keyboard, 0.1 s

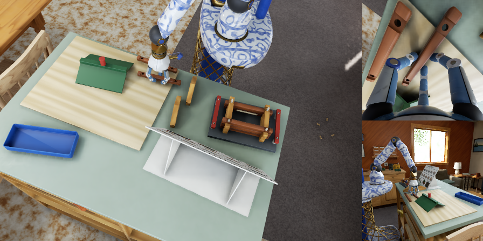R -26 995 800, 0 100 1, -21 1 -98, 29, tips 0 -21 150, 19 15 149, -17 14 148. Base. Camera 1022, 6 86 50, 100 -7 0

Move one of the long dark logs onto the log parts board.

> d1 r11 s3 z18 thumb 0 -4 -1 index 3 1 0 middle -4 1 0
